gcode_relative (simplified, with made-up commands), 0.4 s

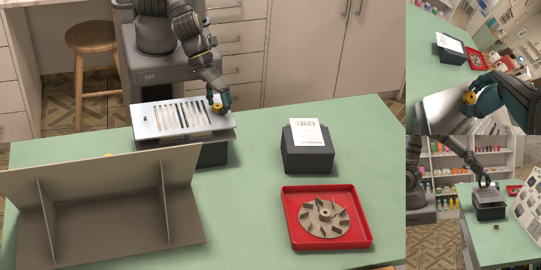R 477 95 918, -1 -1 -100, 90 44 -1, 35, tips 13 16 104, 20 64 106, 5 63 105. Base. Camera 1567 -180 1748, -75 16 -64, 22 98 0

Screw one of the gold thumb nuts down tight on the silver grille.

G91 G1 X0.1 Y1.5 Z-0.3 A0.3 B-0.3 C43.2 S35.4
